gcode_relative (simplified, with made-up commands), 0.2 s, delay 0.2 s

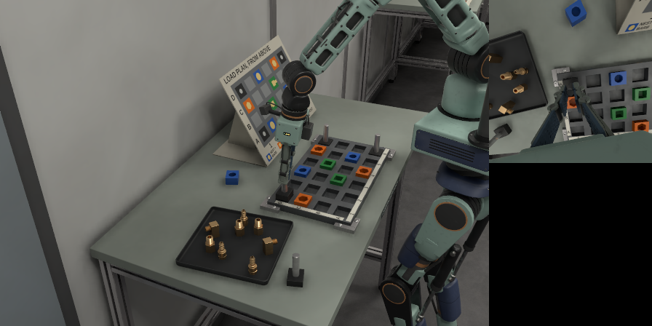R 314 436 93, 11 4 -99, 38 -92 1, 15. Base. Camera -430 1372 871, 59 -62 -53, -74 -67 -4

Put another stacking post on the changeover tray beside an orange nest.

G91 G1 X0.0 Y0.1 Z-4.1 A0.0 B0.0 C0.0 S6.8
